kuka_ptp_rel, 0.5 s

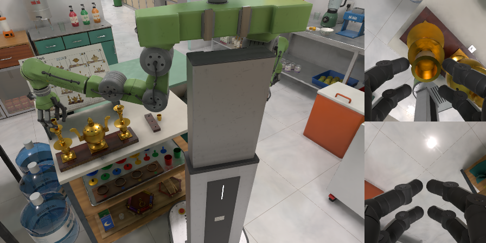R joints 44 -13 49 94 116 159 4, 387 -465 206, 22 -10 -97, 42 91 0, 3, tips 19 -10 146, 18 10 146, -18 10 147, -18 -10 147. L joints 76 7 86 17 124 142 -160, 199 668 253, 0 0 -100, 88 -48 0, 37, tips 19 27 147, 18 -26 147, -18 -25 146, -18 25 146. Torso joints 773. Base. Camera -758 266 901, 78 -14 -61, -20 -98 -3

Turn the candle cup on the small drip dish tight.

R: PTP_REL {A1 0.02, A2 0.04, A3 -0.18, A4 0.11, A5 0.12, A6 -0.12, A7 0.09}
R: GRIP(3.6)
L: PTP_REL {A1 -1.88, A2 2.16, A3 -8.44, A4 9.60, A5 -5.11, A6 6.66, A7 57.51}
